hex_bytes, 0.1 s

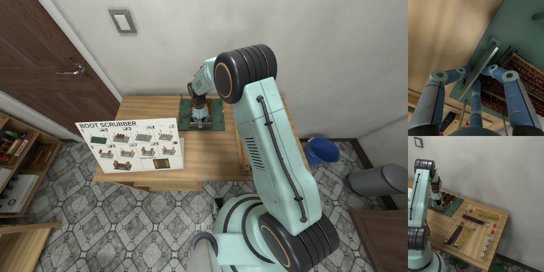R -18 690 452, 4 100 -8, 1 8 100, 24, tips 0 -21 147, 17 9 147, -17 10 147. Base. Head 0 62. Camera 741, 0 88 47, 100 0 0

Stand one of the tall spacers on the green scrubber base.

7AB7CD73880080B7E3C4B8007E580081B80D8007E480E801800800800800800
